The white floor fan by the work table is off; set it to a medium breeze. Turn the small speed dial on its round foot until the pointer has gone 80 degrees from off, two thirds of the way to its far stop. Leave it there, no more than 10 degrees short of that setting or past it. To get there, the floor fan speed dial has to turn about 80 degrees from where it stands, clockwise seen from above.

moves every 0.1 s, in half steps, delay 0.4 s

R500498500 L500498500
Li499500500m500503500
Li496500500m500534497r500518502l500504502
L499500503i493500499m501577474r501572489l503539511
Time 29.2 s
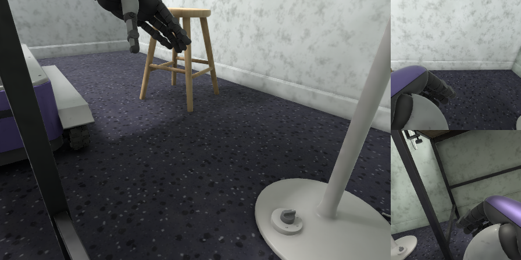C528 R386539348578556526540487409168t526482716i537682718m507683719r478684713l451681680e200494397 L476529451547575453429500429168t526518716i537318718m507317719r478316713l451319680e383473576

Li492500499m503593433r503602448l510593492
Li494499499m503566426r504585407l513605443
Lm503526448r503538420l509565421
Li499500500m501506480r502506459l502517439
Lm501501489l500499478
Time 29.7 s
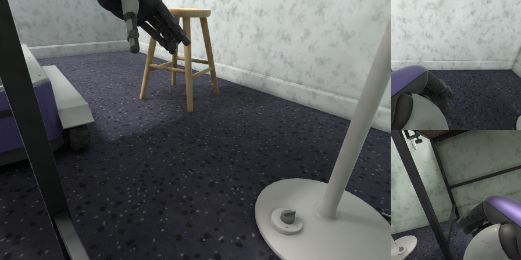C528 R386539348578556526540487409168t526482716i537682718m507683719r478684713l451681680e200495397 L476529451546575453429500429134t526519716i530318718m508398689r478392697l455368690e383472576

Lm500500493r501500497l500497492
Lm500500495r500500498l501498495
L501502496498500501500t500494501i500514502
L509510482492500503500t500488501i500519502
L518522466482498504500t500488501i500516501
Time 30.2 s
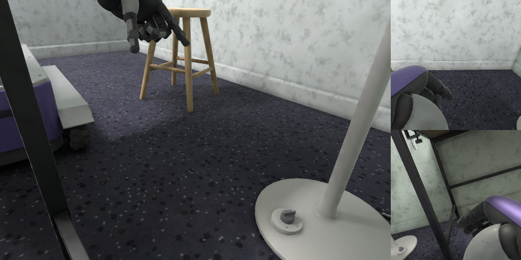C528 R386539348578556526540487409168t526482716i537682718m507683719r478684713l451681680e200495397 L476529451547575453429500429122t526519716i527317717m511424631r483430616l462432607e383473576

L531536447473498507500t500487500i500512500
L538544430467500509500t500487500i500513500
L541544427465500508500t500487500i500513500
L540542425465502508500t500487500i500513500
L544542424464506506500t499488500i499513500
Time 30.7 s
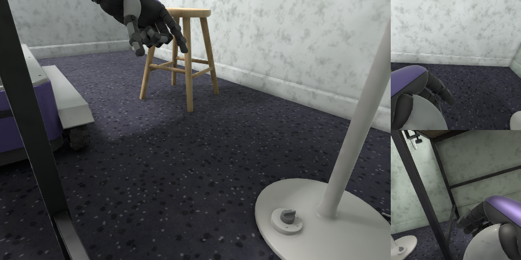C528 R386539348578556526540487409168t526482716i537682718m507683719r478684713l451681680e200495397 L480534442545570445430488429096t527504718i527339719m511424630r483430615l463431605e385476573

L546540423465508503500t500488500i500512500
L546538423468512500500t500489500i500512500
L549536422471514495500t500489500i500512500
L552536423474518492500t500490500i500505500
L550532424477522489500t500490500i500505500
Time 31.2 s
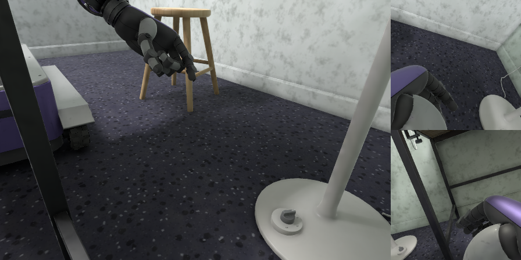C528 R386539348578557526540487409168t526482716i537682718m507683719r478684713l451681680e200495397 L493547417538547420429460442062t526482718i527362719m511424630r483430615l463431605e393483565

L550526428484524484500t500490500e541532446
L550522435489524480500t500498500i500506500m500500499r500500499l500500499
L545518440495524479500t500501500i499501500m500499500r499500500
R499500503 L541516446500522477500t500497500i500503500
L534510452503518478500t501484498i501513498m500500496r500499497l501500497
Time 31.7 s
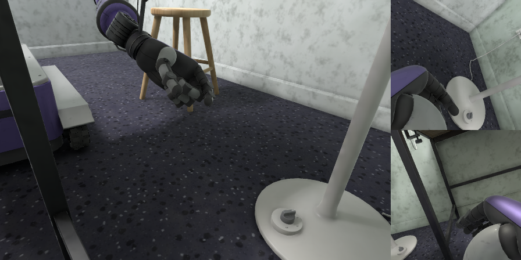C528 R386539348578557526540487409168t526482716i537682718m507683719r478684713l451681680e200494397 L505554396526523406416458466043t526467718i527372719m511424630r483430615l463431605e400491553

L530508458506514479500t500496500i499500500m500500501r500500501l501500500
L530508458507514477500i499496500e485534400
L531510456508516474500m500500503e509528402
L532512457512516473500e529520418
L529510461514514474500
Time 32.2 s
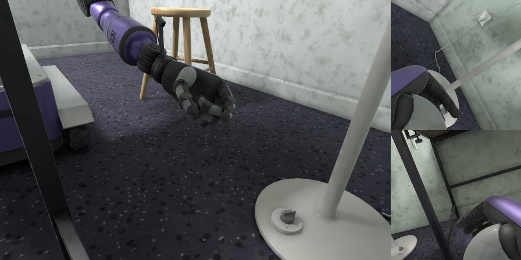C528 R386539348578557526540487409168t526482716i537682718m507683719r478684713l451681680e200494397 L514558381507517402403477490028t527457717i527381719m511424627r483430613l463431602e393502529

L527510461516514473500
L526510464518514473500
L526508466521514474500
L526508470523514473500
L525506473523512475500
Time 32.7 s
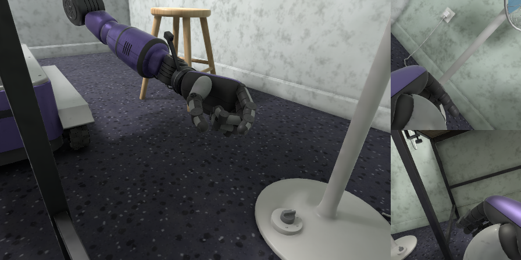C528 R386539348578557526540487409168t526482716i537682718m507683719r478684713l451681680e199494397 L521562369494525403400503507038t526463718i526373719m511424630r482430616l463431604e398508507

L522506471525510475500
L523506473525510475500e572490513
L523506475528510476500e585484526
L522506478528508478500e591478532
L520504478526506478500e598474532
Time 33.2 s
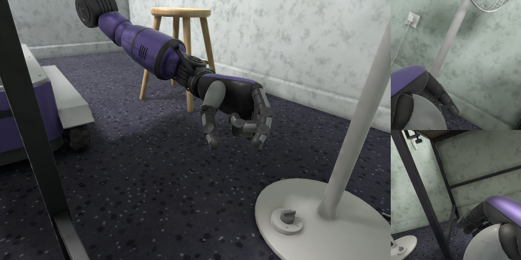C528 R386539348578556526540487409168t526482716i537682718m507683719r478684713l451681680e200494397 L527565361490545411406525523038t526463718i526373719m511424630r482430616l463431604e412507503

L516508486523506482500
L511502490518504485500e560482509
L509496490515502489500e514500478
L507496489514502491500e480514454
L509502489516502490500e469518439
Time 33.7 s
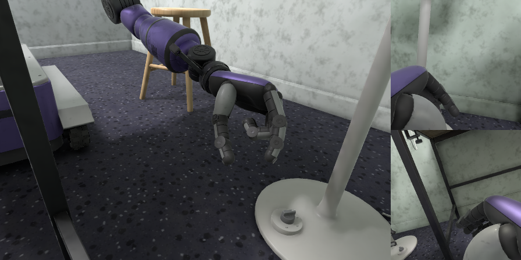C528 R386539348578556526540487409168t526482716i537682718m507683719r478684713l451681680e199494397 L534570355495567426415536539038t526463718i526373719m511424630r482430616l463431604e435502512

L514504485523502486500
L517504482528502482500
L518506483532500483500
L518508483532498483500e477508415
L519508481534498482500e496500427
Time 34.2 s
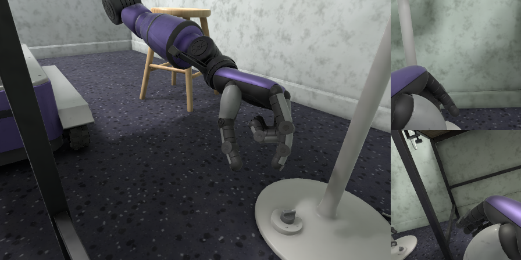C528 R386539348578556526540487409168t526482716i537682718m507683719r478684713l451681680e200495397 L537572352500579439420537548038t526463718i526373719m511424630r482430616l463431604e431504502

L520506483537496483500e509496434
L517504482537496485500e517492437
L516506484535498486500e527490442
L516508484535498486500e539486447
L514510485536496488500e550480449
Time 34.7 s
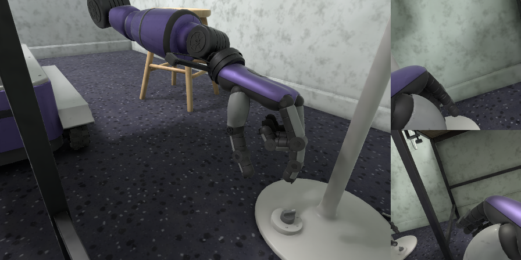C528 R386539348578556526540487409168t526482716i537682718m507683719r478684713l451681680e200494397 L543576349511592463425532557038t526463718i526373719m511424630r482430616l463431604e427506484

L514508485537496490500e561474450
L513510487537498490500e569470449
L511514488535498492500e574464445
L509514490533496493500e574458439
L510510492530498494500e564458438
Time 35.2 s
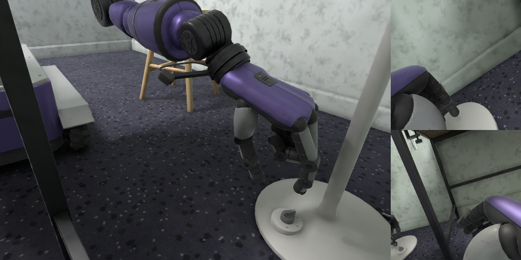C528 R386539348578556526540487409168t526482716i537682718m507683719r478684713l451681680e200494397 L548579347523597497425520563038t526463718i526373719m511424630r482430616l463431604e437502472

L506508494523500499500e538466438
L504506499515500501500e518476447
L499502498509500501500
hold
hold
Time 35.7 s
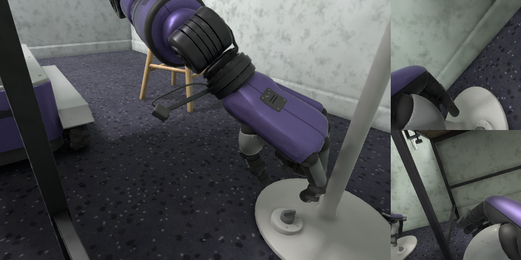C528 R386539348578557526540487409168t526482716i537682718m507683719r478684713l451681680e200494397 L551584347528591529423504564038t526463718i526373719m511424630r482430616l463431604e452493458

hold
hold
hold
hold
L498496501
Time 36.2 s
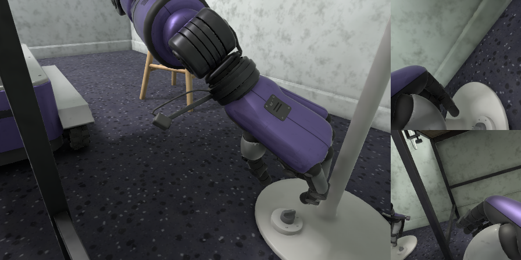C528 R386539348578556526540487409168t526482716i537682718m507683719r478684713l451681680e200494397 L551584347528591531423502564038t526463718i526373719m511424630r482430616l463431604e452492455

hold
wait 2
L504508501
L508520499
L513532500
L515534501
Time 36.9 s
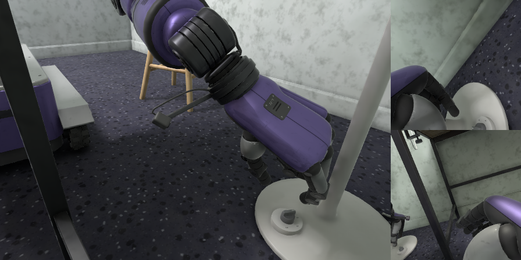C528 R386539348578556526540487409168t526482716i537682718m507683719r478684713l451681680e199494397 L551584347528591531423502564038t526463718i526373719m511424630r482430616l463431604e452492455

L516536503
L514538504t500494500i500503500
L512536504t500493500i500504500
L508530504t500493500i500504500
L506526504t500493500i500504500
